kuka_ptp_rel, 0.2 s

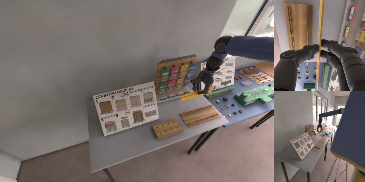R joints 102 63 -114 100 -73 1 113, 735 -509 972, 6 1 -100, 97 25 6, 0, tips 0 -11 176, 15 9 178, -15 9 178. Torso joints 789. Base. Camera 137 -15 1607, 71 -5 -70, -8 -100 -1

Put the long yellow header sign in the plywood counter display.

PTP_REL {A1 4.69, A2 -3.79, A3 -0.86, A4 -2.26, A5 -2.94, A6 3.93, A7 1.21}
SET_torso({t1 -6.9})
